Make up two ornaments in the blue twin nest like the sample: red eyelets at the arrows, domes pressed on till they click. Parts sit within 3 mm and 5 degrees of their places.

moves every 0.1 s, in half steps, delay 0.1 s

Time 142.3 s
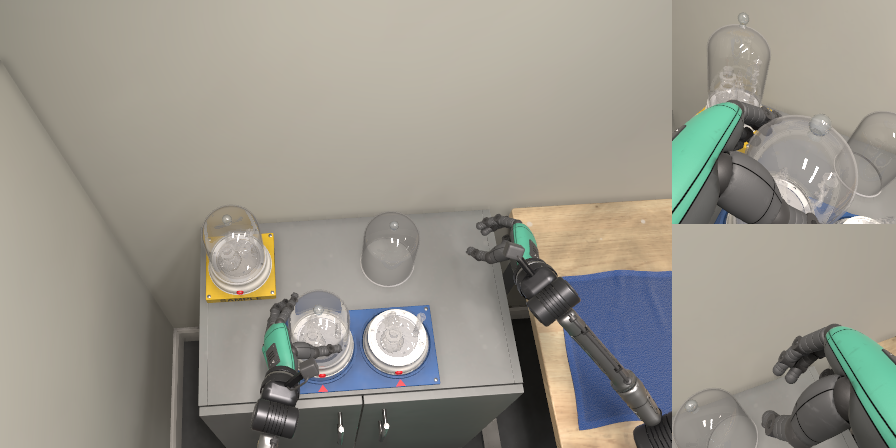C563 R568782385439571535550500587036t515521624i524572626m506572625r490540566l478539560e642789298 L492806351557564552564506423096t524514622i523388622m503392625r486398621l472400605e464796225

L500510500
hold
hold
L501498498
L501496498499500502500
L501498498
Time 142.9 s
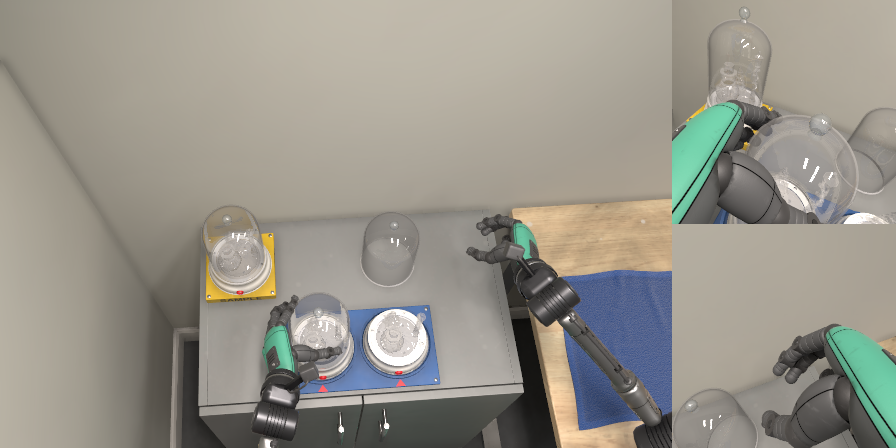C563 R568782385439571535550500587036t515521624i524572626m506572625r490540566l478539560e642789298 L492808350557564552564506423096t525514622i523388622m503392625r486399621l472400605e464796224

L500502500499502502500
hold
hold
hold
R484516510501496503500 Lt499491502i499511504m500506501r500502500
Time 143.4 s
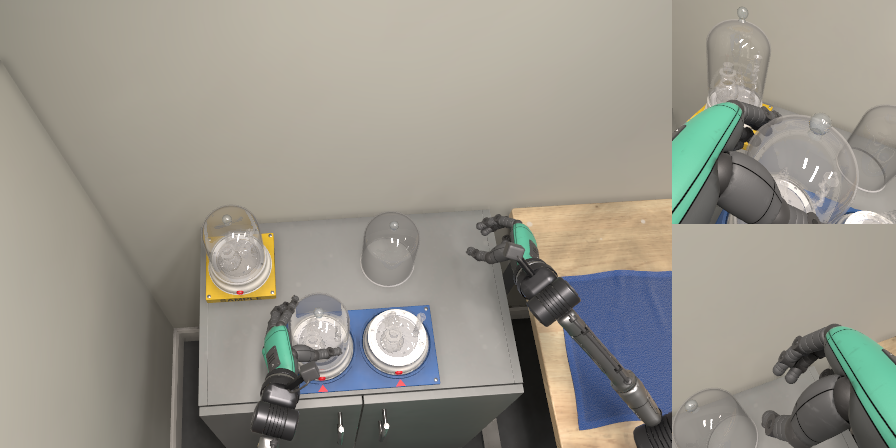C563 R568782385439571535550500587036t515521624i524572626m506572625r490540566l478539560e642789298 L492808350556565551563506423096t525514622i523388622m503392625r486399621l472400605e464796225

R466532521501488503500 Lt499500500i500499500m500500501r499500500
R446550531501482503500 Lt500501500m500499500r500499500l500499500
R435558538503478505500 Lt499501500i500498499m500498499r501498500l500498499
R431564539503476505500 Lt499500500i500497498m500498498r501497500
R437560539503478505500 Lt499500500i500496498m500497498r500497500l500497498
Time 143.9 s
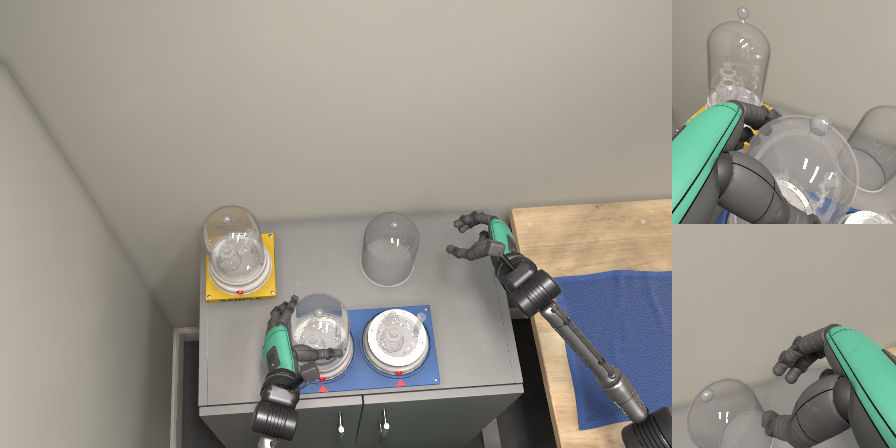C563 R556793392433569527537501593036t515521624i524572626m506572625r490540566l478539560e634791300 L492808350557565551563506423096t526518621i523387621m502390625r486397621l472400605e464796225

R451546528503482505500 Lt496505497i499492494m501493495r500489496l500493495
R467530519503488503500 Lt492510493i498488489m501488492r501487493l500488492
R484514510 Lt493514491i498488489m501486489r502485491l499483487
Lt492508494i499494493m501491493r501489493
Lt497503497i500499499m501497497r501493495
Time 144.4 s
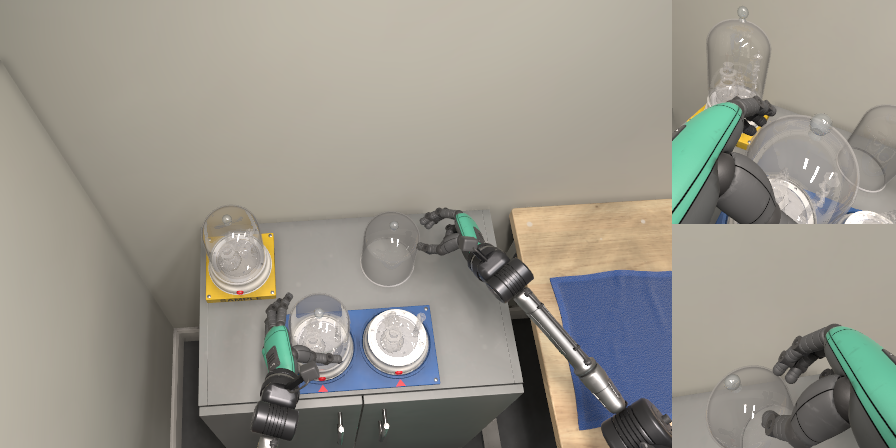C563 R546802397428567519526500597036t515521624i524572626m506572625r490540566l478539560e629791302 L492808350557565551563506423096t519528615i522376613m503378616r487382615l472388597e464796224

Li500502502m500501501l499495496
R500500500 Lt500499500l499496496
Ll499497497
hold
L499498497
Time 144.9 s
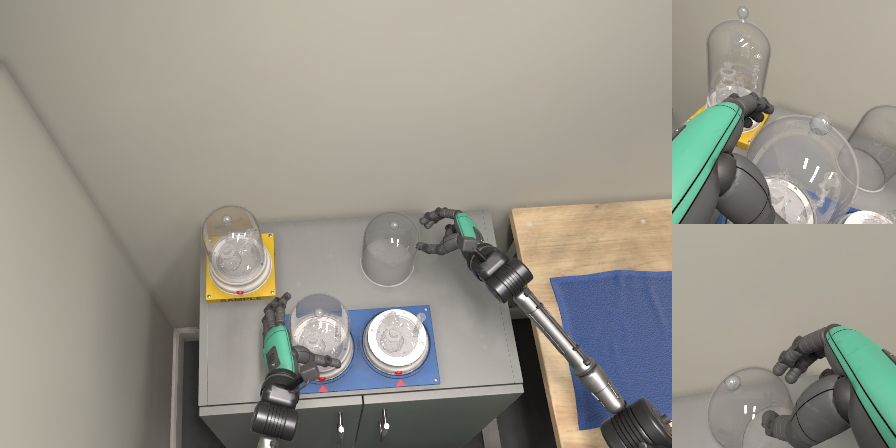C563 R546802397428567520526500596036t515521624i524572626m506572625r490540566l478539560e629791302 L492808350557565551563506423096t515531612i521376612m504376614r488375610l471380589e464796224

L491486489
L480470479
L469454471
L462446467
L452450466498492499500
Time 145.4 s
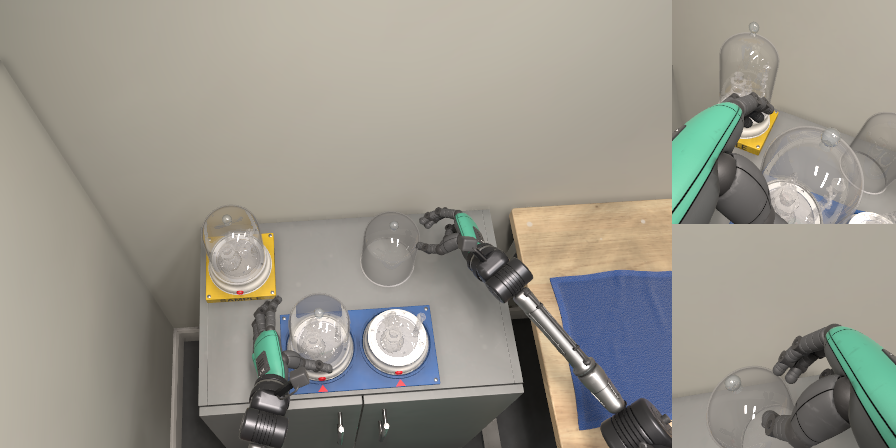C563 R546802397428567520526500596036t515521624i524572626m506572625r490540566l478539560e629791302 L486800345556564552563506423096t515531612i521376612m504376614r488375610l471380589e458791220

L441464467496484501500e475470467
L436498475491476501500
L437532488489468501500
L439550495490466499500
L446548497492468499500
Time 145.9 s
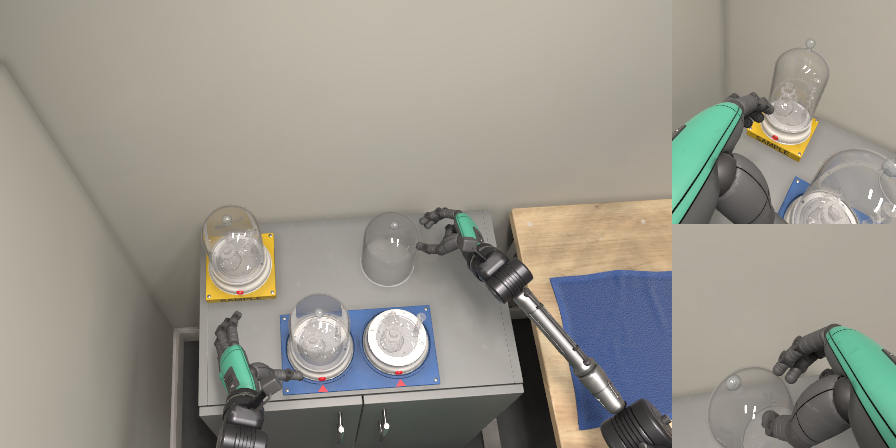C563 R546802397428567520526500596036t515521624i524572626m506572625r490540566l478539560e629791302 L469801340544568559579502439096t515531612i521376612m504376614r488375610l471380589e458790214

L459536495493476502500
L474524496496484501500
L488510498497492501500
L496504501
hold
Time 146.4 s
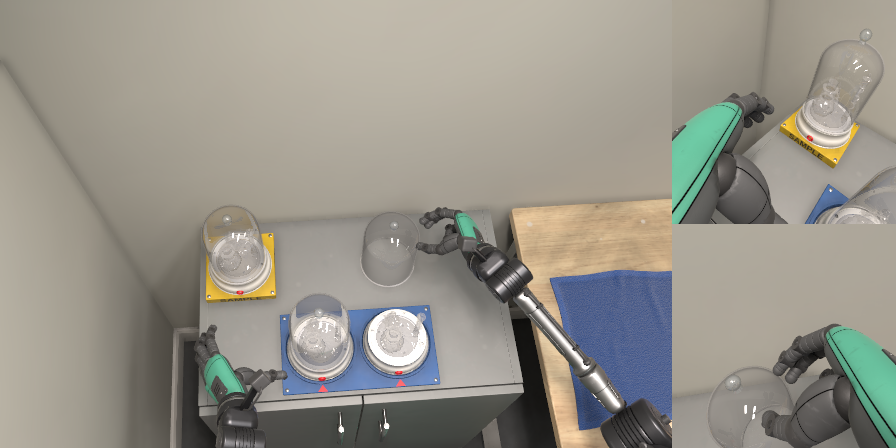C563 R546802397429567520526500596036t515521624i524572626m506572625r490540566l478539560e629791302 L463807339535571561586500450096t515531612i521376612m504376614r488375610l471380589e461793214

hold
Ri500501500
Rt500493501i500509500m500504500r500500501
Rt500474500i500529496m500519499r499502514l501499504
Rt499458493i498544489m499535495r497525542l499507529
Rt500454483i497540485m498548485r496566544l494541545
